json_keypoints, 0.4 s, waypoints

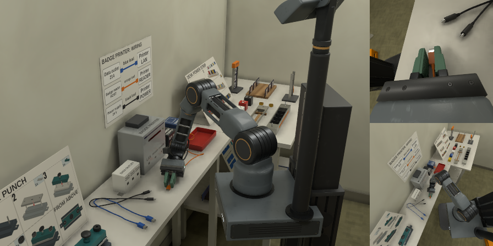R 350 -222 23, 25 87 -43, 96 -28 -1, 15. Base. Camera 390 1293 978, -6 -91 -41, -100 7 0
{"arm": {"points": [320.5, -325.9, 74.3, 333.2, -216.8, 23.1, 366.7, -226.4, 22.8]}, "base": [0.0, 0.0, 0.000]}

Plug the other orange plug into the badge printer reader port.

{"arm": {"points": [312.6, -331.3, 103.0, 340.8, -225.8, 52.2, 359.5, -232.8, 52.1]}, "base": [-0.1, 0.0, 0.000]}
